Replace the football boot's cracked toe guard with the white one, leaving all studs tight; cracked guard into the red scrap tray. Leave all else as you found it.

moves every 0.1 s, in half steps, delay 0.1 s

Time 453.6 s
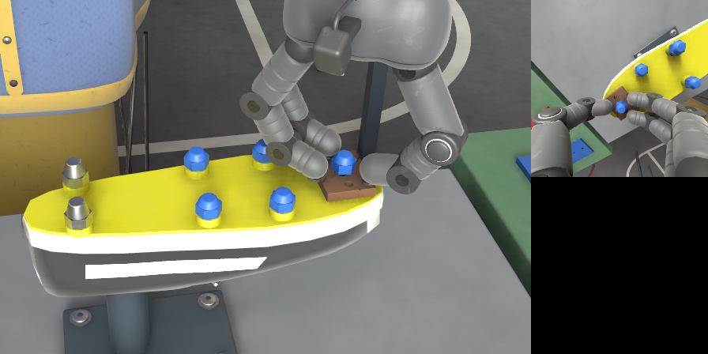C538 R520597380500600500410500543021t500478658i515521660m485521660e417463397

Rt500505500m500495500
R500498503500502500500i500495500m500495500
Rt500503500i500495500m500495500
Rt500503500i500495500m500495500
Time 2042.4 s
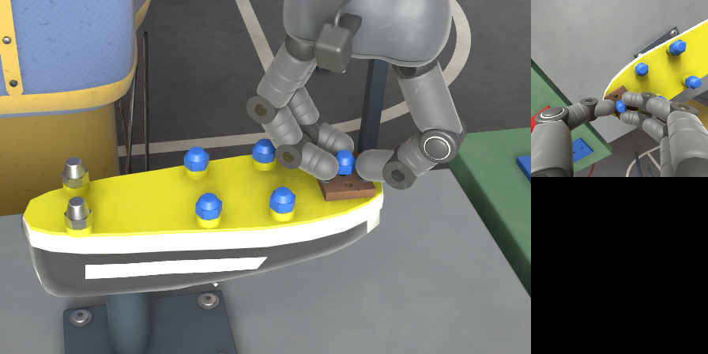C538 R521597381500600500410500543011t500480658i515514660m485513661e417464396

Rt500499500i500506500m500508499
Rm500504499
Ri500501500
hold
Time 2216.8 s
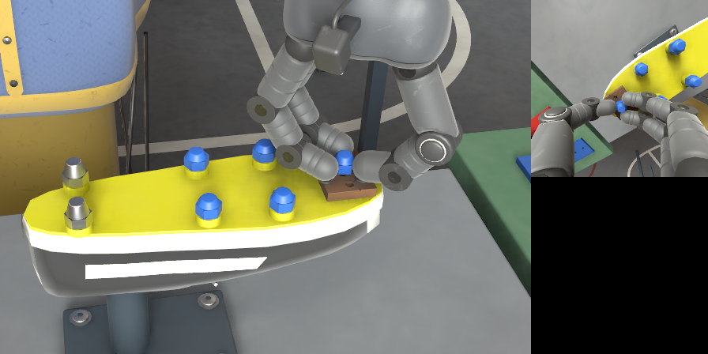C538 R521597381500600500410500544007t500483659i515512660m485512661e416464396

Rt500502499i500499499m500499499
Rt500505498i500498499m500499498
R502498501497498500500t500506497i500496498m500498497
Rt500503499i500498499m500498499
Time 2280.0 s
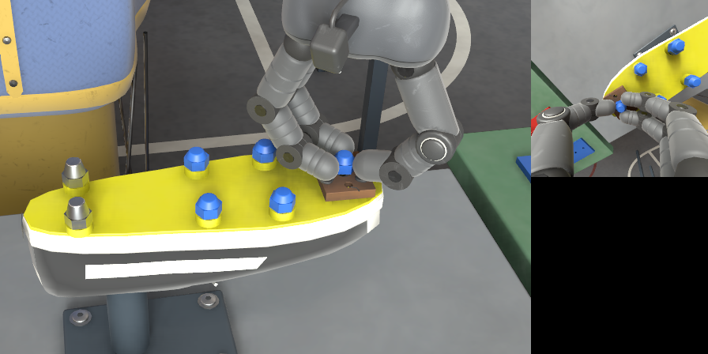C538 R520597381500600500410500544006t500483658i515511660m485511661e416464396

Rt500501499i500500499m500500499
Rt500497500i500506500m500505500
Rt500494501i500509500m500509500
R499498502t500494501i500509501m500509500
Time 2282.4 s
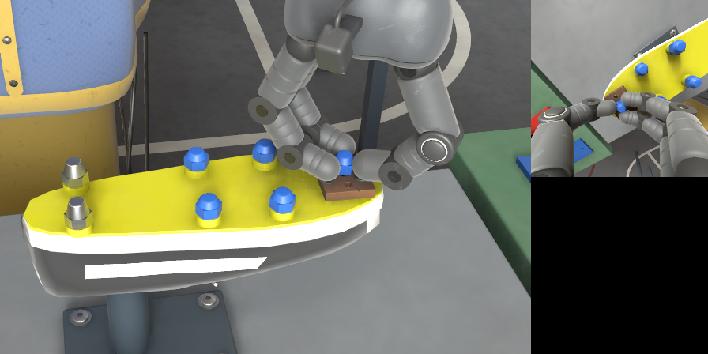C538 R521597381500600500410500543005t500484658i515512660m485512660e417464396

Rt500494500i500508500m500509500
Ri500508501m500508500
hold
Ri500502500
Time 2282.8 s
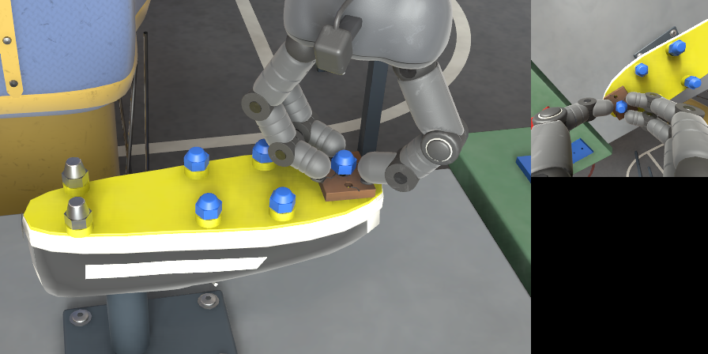C538 R521597381500600500410500543018t500479658i515520660m485519660e417464396

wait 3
R500498503498502499500
Rt500505500i500496500m500496500
R500498503500502500500i500495500m500495500
Rt500505500i500495500m500495500
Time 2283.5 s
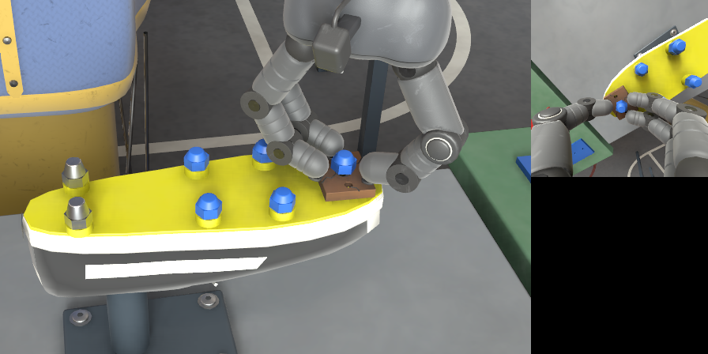C538 R521597381500600499410500544018t500479658i515520660m485520660e417464396

Rt500503500i500495500m500495500
Rt500503501i500495500m500495500
Ri500495500m500495500
Rt500498500i500498500m500495500
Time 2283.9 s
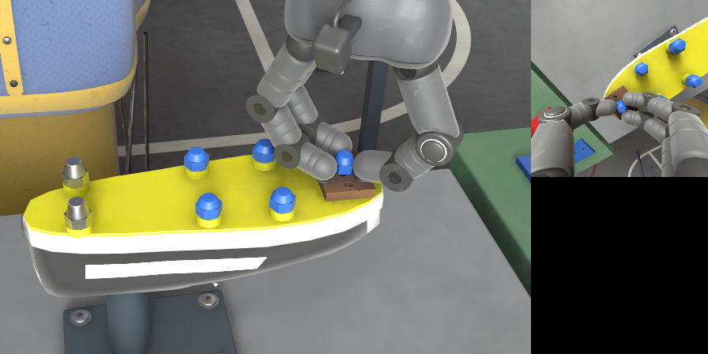C538 R521597381500600500410500545007t500484658i515514660m485514660e417464396

Ri500501500m500495500
Rt500501499i500499499m500499499
R500498503500498500500t500504499i500497499m500499499
Rt500505498i500496498m500498498
R500498500500498500500t500503499i500497499m500498499
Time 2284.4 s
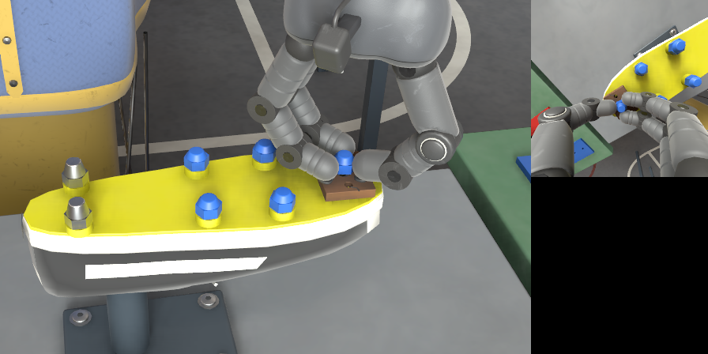C538 R521597381500600500410500544004t500485658i515512660m485511660e417464396

Rt500500499i500499500m500499500
Rt500498500i500502500m500501500
Rt500496500i500503500m500502500
Rt500496500i500505500m500504500
R500498503t500495500i500505500m500505500
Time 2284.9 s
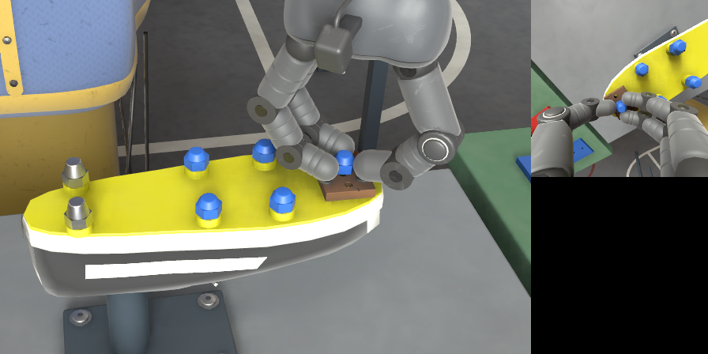C538 R521597381500600500410500543007t500483658i515513660m485512660e417464396

Ri500506500m500510500
hold
Rm500504500
hold
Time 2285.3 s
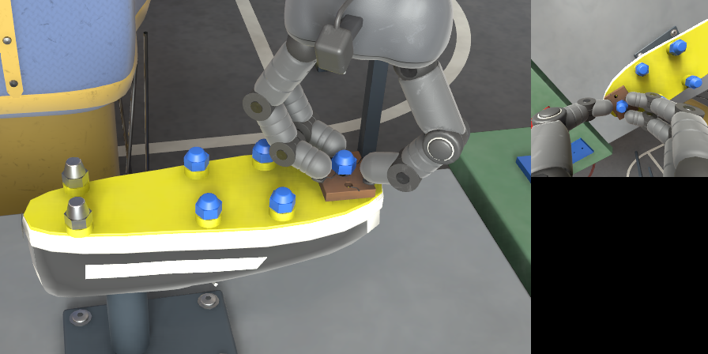C538 R521597381500600500410500543019t500478658i515519660m485521660e417464396

hold
R499498502500502500500m500499500
Rt500505501i500495500m500495500
R498498503500502500500m500495500
R498496503500502500500t500505500i500495500m500495500
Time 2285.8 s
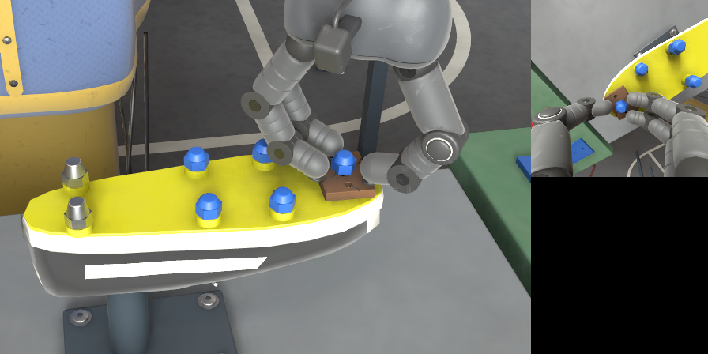C538 R521597381500600500410500544019t500479659i515520660m485520660e417464396

Rt500504500i500495500m500495500
Ri500495500m500495500
Rt500498500i500495500m500495500
Ri500495500m500494500
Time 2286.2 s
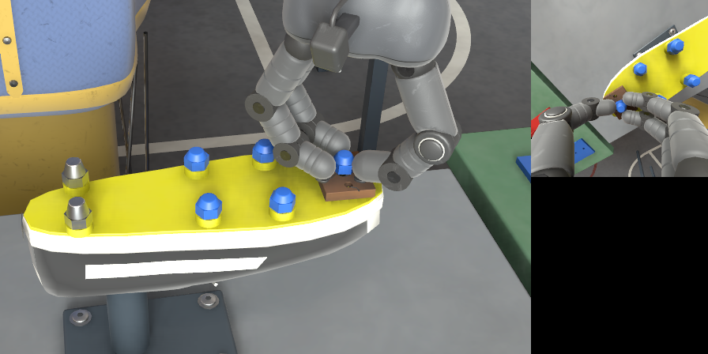C538 R520597381500600500411500545007t500484660i515512660m485513661e416464396

Rt500498499i500499499m500494499
Rt500503499i500499499m500499499
R502500501500498500500t500505498i500498498m500499498
R502498501500496500500t500506497i500497498m500498497
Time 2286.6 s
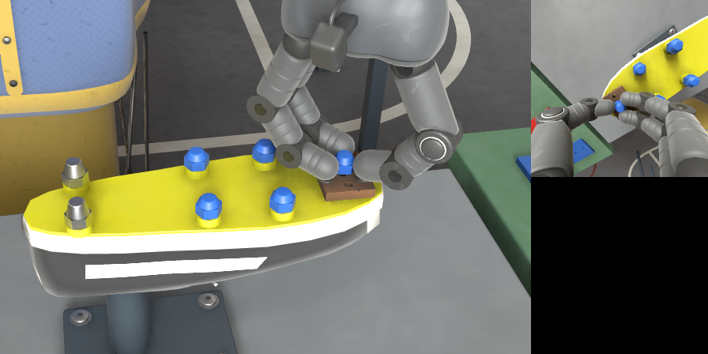C538 R520597381500600500411500545006t500483659i515511660m485510661e416464396

Rt500502499i500498499m500498499
Rt500499500i500499500m500499500
Rt500498501i500501501m500501501
Rt500497500i500503500m500502500
Rt500496500i500504500m500503500
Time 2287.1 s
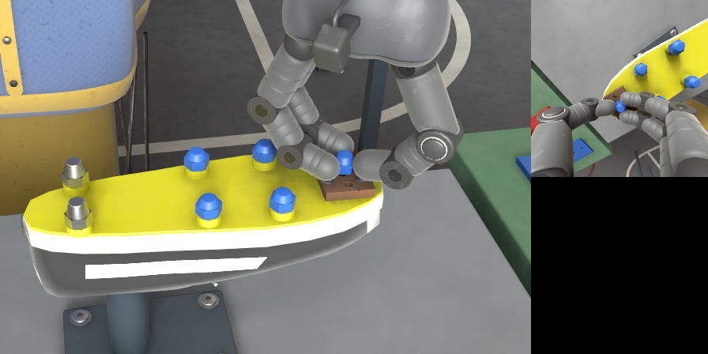C538 R520597381500600500410500543007t500482659i515511660m485512661e416464396

Rt500495500i500505500m500505500
Rt500496500i500508500m500510500
Rt500498500m500508500
Rm500504500
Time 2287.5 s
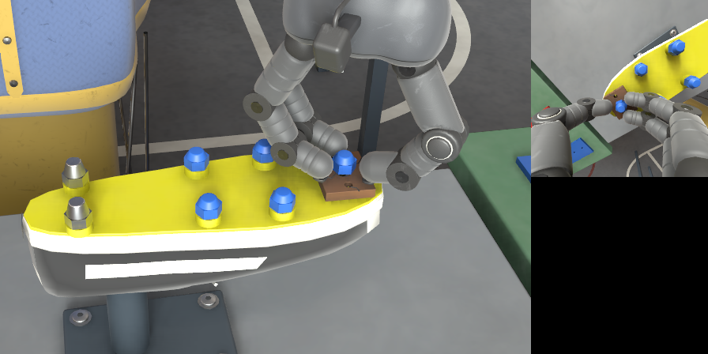C538 R520597381500600500410500543018t500478659i515518660m485519661e416464396

hold
Rt500501500
hold
R502500501
R502500501500502500500t500505500i500496500m500495500
R499500502500504500500i500495500m500494500
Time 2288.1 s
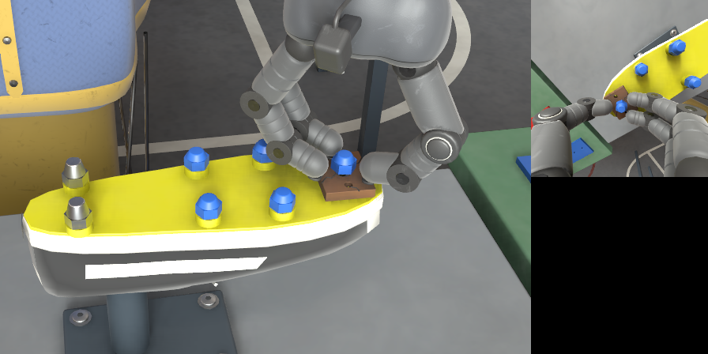C538 R521597381500600500410500544019t500479659i515520660m485520661e417464396

R499498502t500504500i500495500
Rt500503500i500495500m500494500
Rt500503500i500495500m500495500
Rt500503500i500495500m500494500
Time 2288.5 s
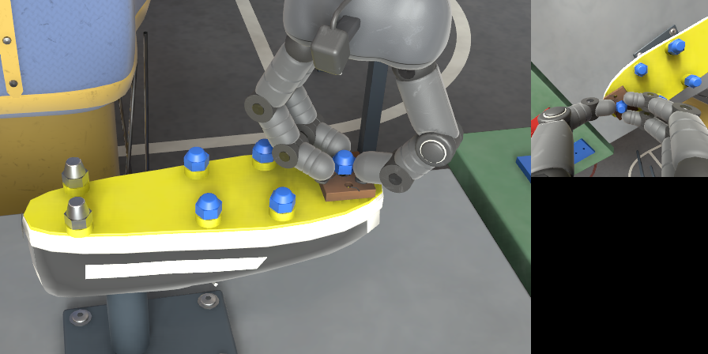C538 R521597381500600500411500545008t500483659i515514660m485514661e417464396

Rt500499500i500495500m500494500
Ri500498500m500494499
Rt500502499i500499499m500498498
R502500501498498499500t500505497i500499498m500498497
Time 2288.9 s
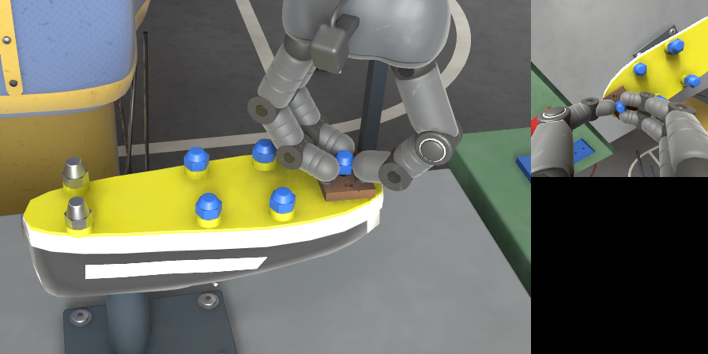C538 R520597381500600500411500545005t500483659i515511661m485511661e416464396

Rt500506497i500497498m500497497
R500498503500498500500t500504498i500498498m500497498
Rt500501500i500499500m500499500
R499498502500498500500t500498501i500501501m500500501
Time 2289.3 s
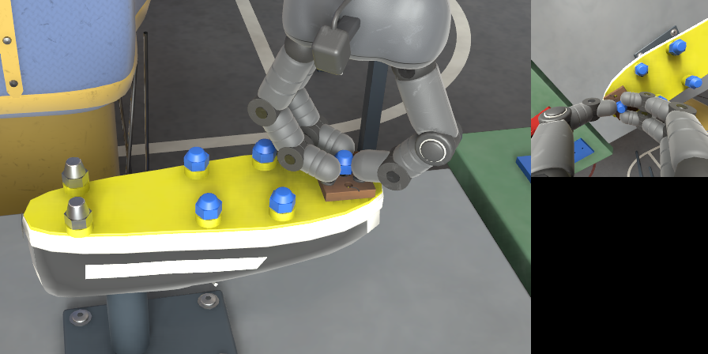C538 R521597381500600500410500543004t500485658i515511660m485511660e416464396

Rt500496501i500503501m500502501
Rt500495500i500504500m500504500
Rt500495500i500505500m500505500
Rt500496500i500508500m500510500
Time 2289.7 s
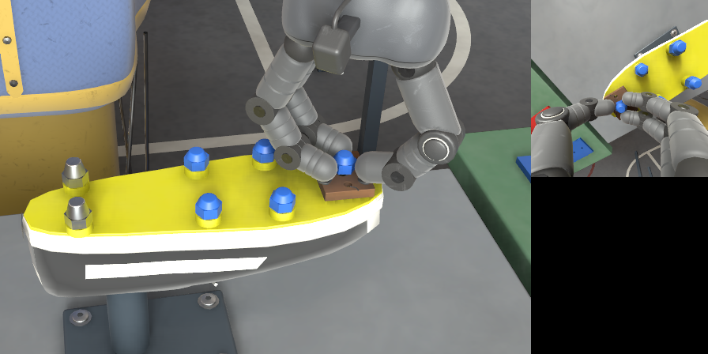C538 R521597381500600500410500543011t500481659i515514660m485514660e416464396

R500498503m500510500
Ri500505500m500508500
Rt500499500i500502500m500505500
Rt500501500m500499500
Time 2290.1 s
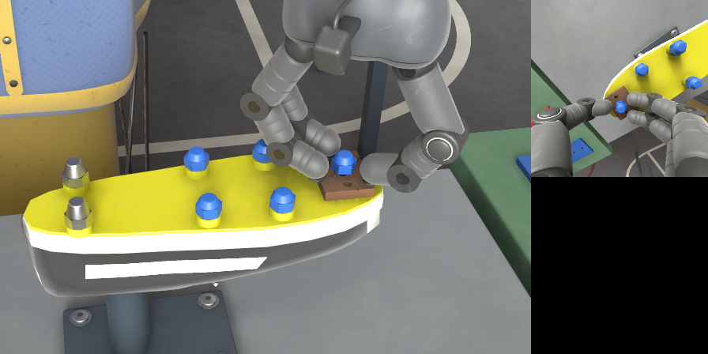C538 R521597381500600500410500543022t500477659i515521660m485524660e416464396

Rm500497500
R500498503500502500500t500501500
R500498503500506500500t500504500i500496500m500496500
Rt500504500i500495500m500495500
R500498503t500504500i500495500m500495500
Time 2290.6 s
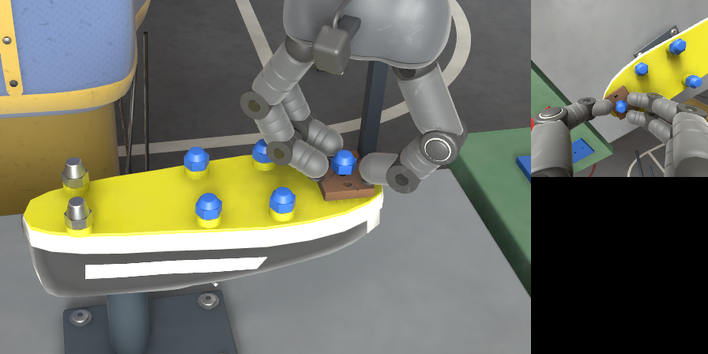C538 R521597381500600500411500545019t500479659i515520660m485521660e416464396

Rt500503500i500495500m500495500
Rt500503500i500495500m500495500
Rt500503500i500495500m500495500
Rt500501500i500500499m500495500
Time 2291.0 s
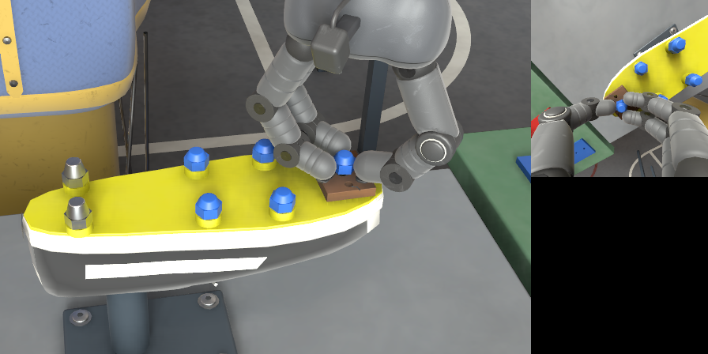C538 R521597381500600500411500545008t500484659i515514660m485514660e416464395

R500498503500496500500t500499500i500501500m500495500
R500498503500474500500m500495500
R500498503500448500500t500502499i500497499m500500499e505500504
R499498504500428500500t500504498i500495498m500499498e503502500
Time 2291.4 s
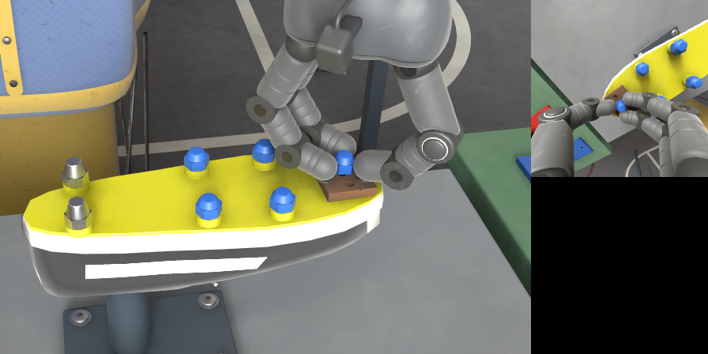C538 R521597381500600500408500538006t500483659i515514660m485510661e417464396

R500498503500420500500t500506497i500494498m500498498e502504494
R500498503500416500500m500497498e503498502
R499498504500414500500e501502498
R499496504498416499500i500495498e500504497
